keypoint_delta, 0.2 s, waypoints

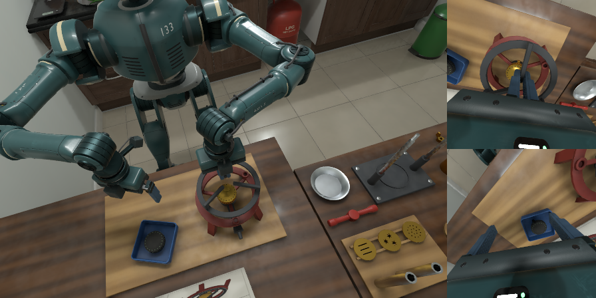R -283 578 253, 0 100 -1, 98 -1 -22, 110. L -48 583 306, 1 100 1, 96 -1 30, 8. Base. Camera 1491, -7 83 55, 100 9 0

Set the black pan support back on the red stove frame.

R495500501498500497498501499 L494519495492500498506500502 B500500500
